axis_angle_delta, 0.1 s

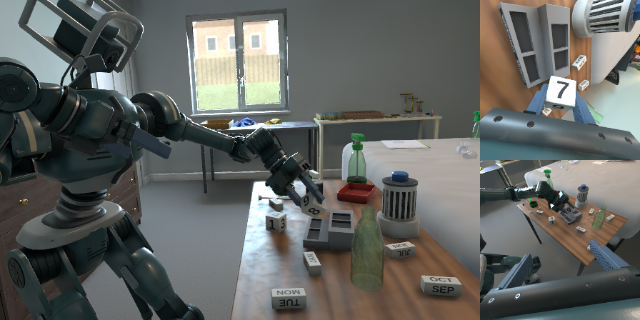R 383 -172 309, 23 81 -55, 97 -21 9, 110. L 565 206 115, 69 -2 -73, 72 -14 68, 44. Base. Camera 802 -580 401, -48 85 -20, 88 48 -5

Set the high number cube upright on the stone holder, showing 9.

left position: 1.4 1.1 0.3; rotation: 0.79 -0.10 -0.60 20.9; gripper: 3.4
